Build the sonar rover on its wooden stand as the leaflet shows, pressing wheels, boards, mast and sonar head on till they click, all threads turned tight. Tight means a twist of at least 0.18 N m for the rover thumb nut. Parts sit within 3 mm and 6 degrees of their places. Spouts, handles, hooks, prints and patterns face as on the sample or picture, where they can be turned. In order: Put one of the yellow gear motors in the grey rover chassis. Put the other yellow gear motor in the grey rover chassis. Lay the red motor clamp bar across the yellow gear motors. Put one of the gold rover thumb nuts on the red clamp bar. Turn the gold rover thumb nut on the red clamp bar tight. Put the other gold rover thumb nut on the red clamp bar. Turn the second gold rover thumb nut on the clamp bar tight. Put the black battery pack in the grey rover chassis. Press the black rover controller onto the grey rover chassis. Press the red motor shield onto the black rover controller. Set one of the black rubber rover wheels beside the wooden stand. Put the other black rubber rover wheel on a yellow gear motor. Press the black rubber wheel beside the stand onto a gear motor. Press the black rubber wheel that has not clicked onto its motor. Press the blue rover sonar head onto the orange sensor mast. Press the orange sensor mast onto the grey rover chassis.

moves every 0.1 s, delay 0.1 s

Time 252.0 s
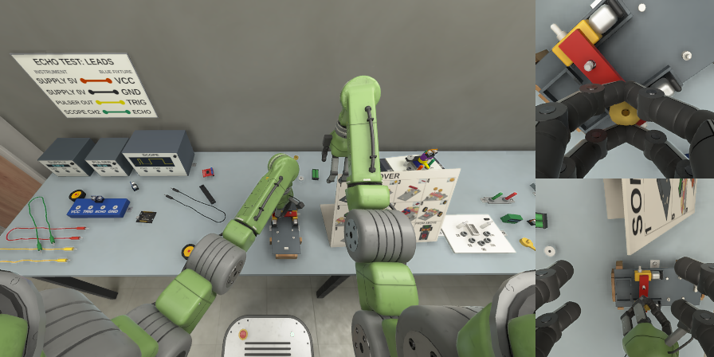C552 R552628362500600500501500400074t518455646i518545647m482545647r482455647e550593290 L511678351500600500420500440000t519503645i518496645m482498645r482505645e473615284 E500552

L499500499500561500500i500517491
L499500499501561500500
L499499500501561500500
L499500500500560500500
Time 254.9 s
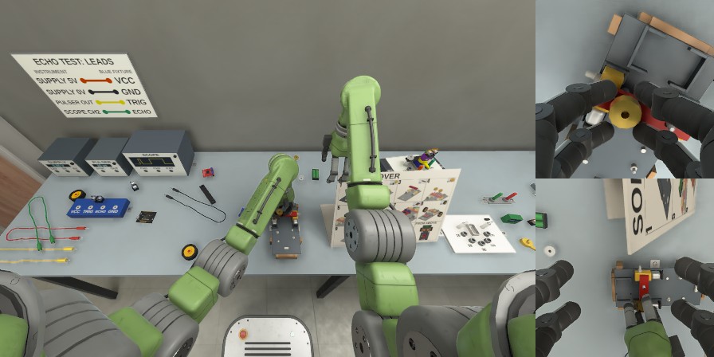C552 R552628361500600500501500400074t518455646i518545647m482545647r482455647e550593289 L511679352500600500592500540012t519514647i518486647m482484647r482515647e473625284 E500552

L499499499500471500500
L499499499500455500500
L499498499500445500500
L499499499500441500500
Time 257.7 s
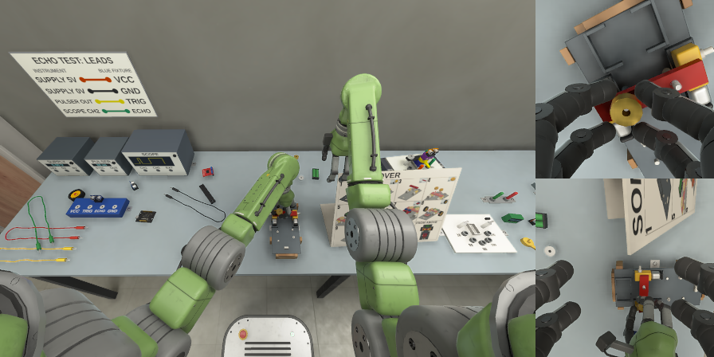C552 R552627361500600500501500400074t518455646i518545647m482545647r482455647e550592289 L511678352500600500597500475013t519514647i518486647m482486646r482515647e473605284 E500552

L499499499501460500500
L499500499500477500500
hold
hold
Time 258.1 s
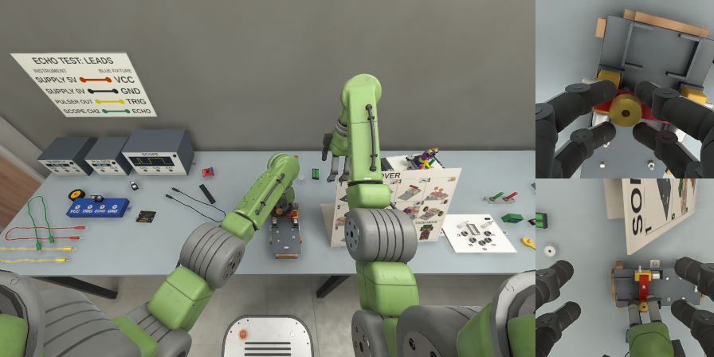C552 R552627361500600500501500400074t518455646i518545647m482545647r482455647e550592289 L511678352500600500598500522013t519514647i518486647m482486646r482515647e473603285 E500552

hold
Lt500497500i500503500m500502500r500496500
Lt500495500i500505500m500505500r500494500
Lt500495500i500505500
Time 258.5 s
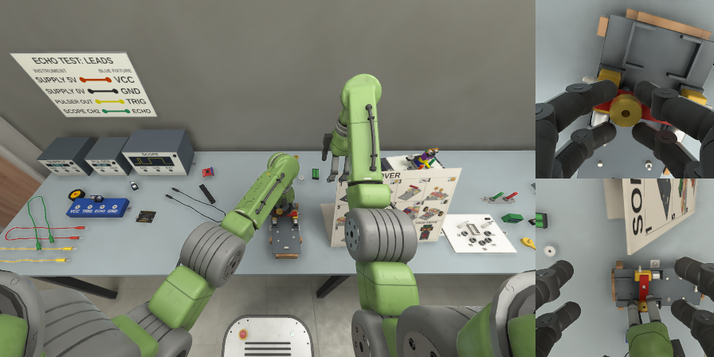C552 R552627361500600500501500400074t518455646i518545647m482545647r482455647e550592289 L511678351500600500597500523008t519512647i518488647m482487646r482512647e473603285 E500552

Lt500495500i500506500m500505500r500494500
Lt500495500i500506500m500505500r500494499
Lt500495500m500505500r500499499
Lt500498499i500503498m500503499r500495498
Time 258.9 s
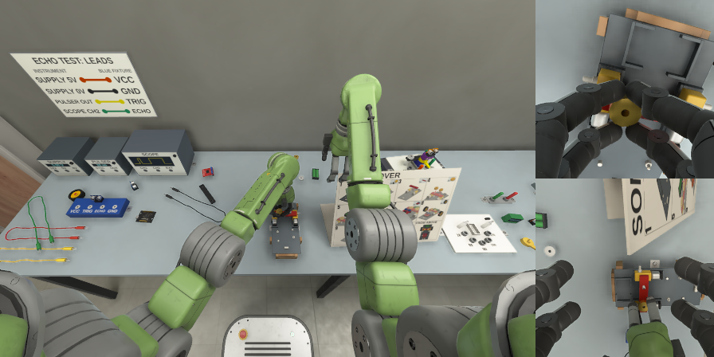C552 R552627361500600500501500400074t518455646i518545647m482545647r482455647e550592289 L511678351500600500597500523000t519506647i518493648m482492647r482509647e473603285 E500552

L499499499t500495497i500508495m500507496r500490495
L500499499501502500500t500495496i500509495m500508495r500488495e500505500
L500499500501514500500t500493497i500510496m500508496r500488496
L499499500500529500500t500493497i500512495m500509496r500488495
L499500500500544500500t500491496i500514494m500511495r500486494
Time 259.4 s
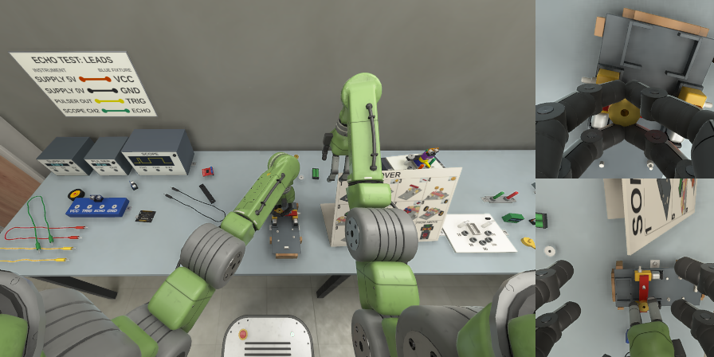C552 R552626362500600500501500400074t518455646i518545647m482545647r482455647e550591290 L511677352500600500599500510000t519506646i518494646m482494645r482506647e473604284 E500552

L499500500500555500500t500490496i500516493m500513494r500484493
L499500499500560500500t500489495i500517492m500515493r500483491
L499500500500561500500t500488494i500519490m500517492r500481490
L499500500500561499500t500487493i500520489m500518491r500480489
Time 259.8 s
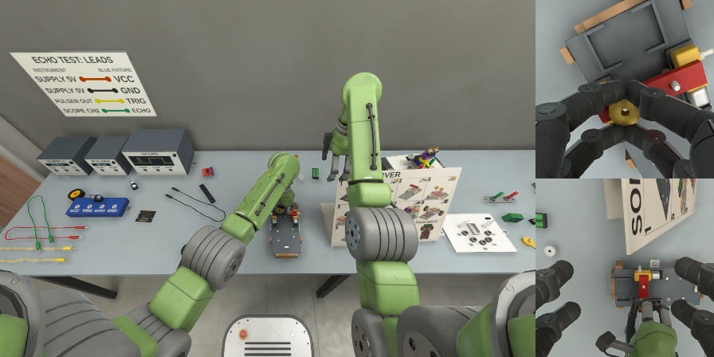C552 R552626362500600500501500400074t518455646i518545647m482545647r482455647e550591290 L511677352500600500585500448000t519505646i518494646m482494645r482505647e473606284 E500552

L499500500500561499500
L499500499501561500500m500517491
L499500499501561500500
L499500499500561500500
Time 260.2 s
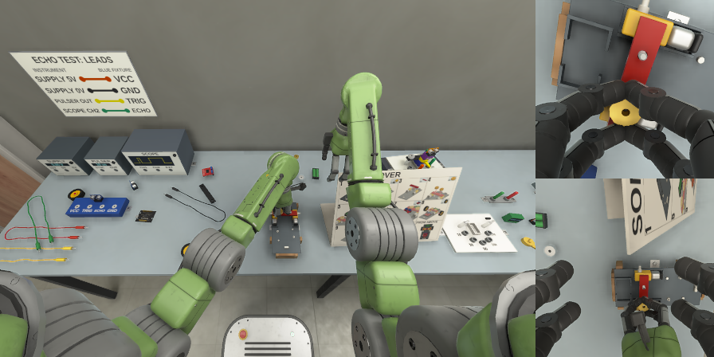C552 R552626362500600500501500400074t518455646i518545647m482545647r482455647e550591290 L511677352500600500516500401000t519505646i518495646m482495645r482505646e473609284 E500552

L499499499500561500500
L499499499500561500500
L499500499500561500500
L499500499500561500500
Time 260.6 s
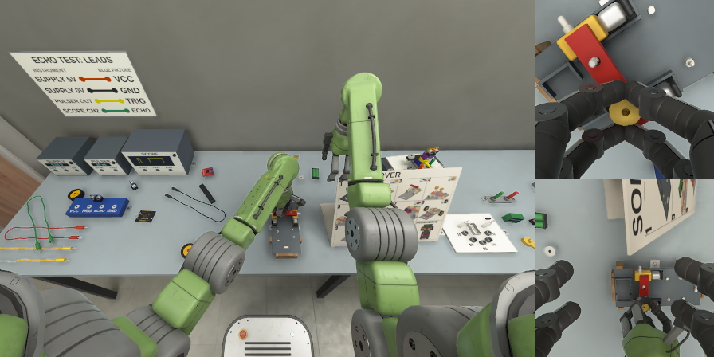C552 R552626362500600500501500400074t518455646i518545647m482545647r482455647e550591289 L511677351501600500435501424000t519505646i518495646m482495645r482505646e473612284 E500552

L499499499501561500500
L499499500501561500500
L499500500501561501500
L499499500500560501500
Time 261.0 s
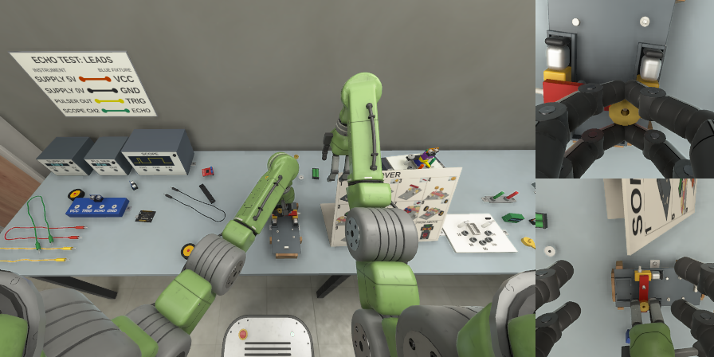C552 R552626362500600500501500400074t518455646i518545647m482545647r482455647e550591290 L511677352501600500401501511000t519505646i518495646m482495645r482505646e473616284 E500552

L499499500500560500500
L499499500500561500500
L499499500501561500500
L499499499501561500500
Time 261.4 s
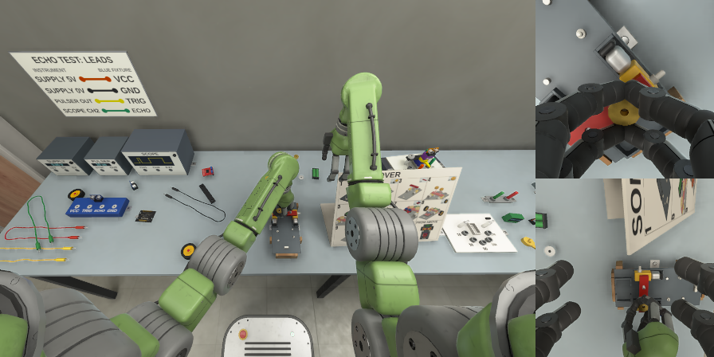C552 R552626362500600500501500400074t518455646i518545647m482545647r482455647e550591290 L511677352500600500443500582000t519505646i518494646m482495645r482505646e473618284 E500552

L499499499500561500500
L499500499500561500500
L499500499500561500500
L499499499501561500500
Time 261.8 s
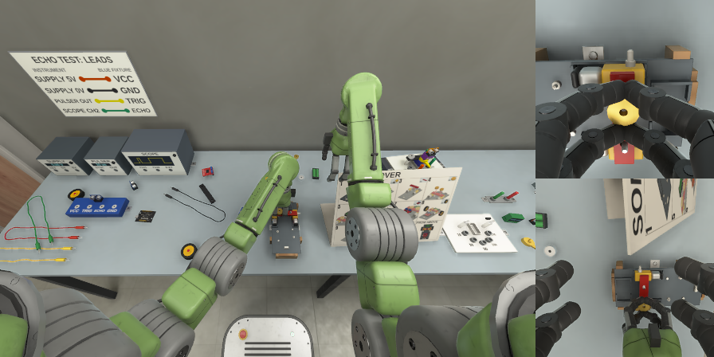C552 R552626361500600500501500400074t518455646i518545647m482545647r482455647e550591289 L511677352500600500525500597000t519505646i518495646m482495645r482505646e473621284 E500552

L499499499501559500500
L499499499500551500500
L498499499500540500500
L498499499500523500500
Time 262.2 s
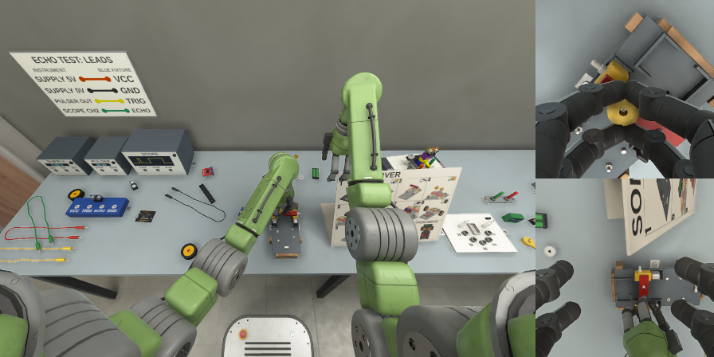C552 R552626362500600500501500400074t518455646i518545647m482545647r482455647e550591289 L511677352500600500586500551000t519505646i518495646m482495645r482505646e473623284 E500552

hold
L499499500500501500500
hold
L498499499
